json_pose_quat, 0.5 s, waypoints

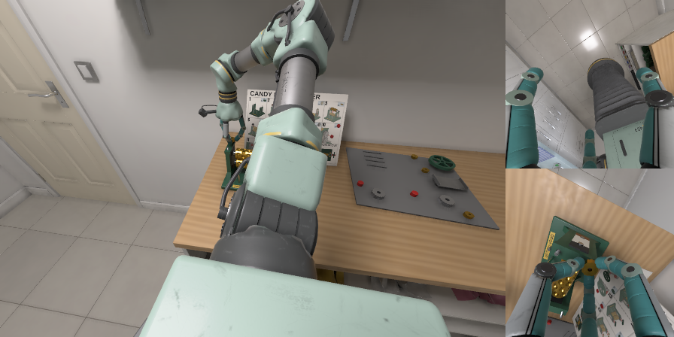R 229 -693 164, 0 1 -100, -8 -100 -1, 19, tips 0 -17 146, 15 9 147, -16 8 146. L 452 11 433, 0 0 -100, 0 -100 0, 142, tips 0 82 147, 71 -41 147, -71 -41 147. Base. Head -80 42. Camera 39 -86 581, 13 -73 -67, -98 -18 0
{"right": {"position": [0.229, -0.693, 0.164], "rotation": [0.006, -0.999, 0.042, 0.002], "gripper": 0.019, "thumb": [0.000, -0.017, 0.146], "index": [0.015, 0.009, 0.147], "middle": [-0.016, 0.008, 0.146]}, "left": {"position": [0.452, 0.011, 0.433], "rotation": [0.001, -1.000, 0.000, 0.001], "gripper": 0.142, "thumb": [0.000, 0.082, 0.147], "index": [0.071, -0.041, 0.147], "middle": [-0.071, -0.041, 0.147]}, "base": [0.000, 0.000, 0.000], "head": [-1.394, 0.734]}

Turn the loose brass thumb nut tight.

{"right": {"position": [0.230, -0.693, 0.164], "rotation": [0.005, -0.974, 0.226, 0.002], "gripper": 0.003, "thumb": [0.000, 0.007, 0.132], "index": [-0.014, -0.010, 0.123], "middle": [0.015, -0.007, 0.124]}, "head": [-1.392, 0.734]}
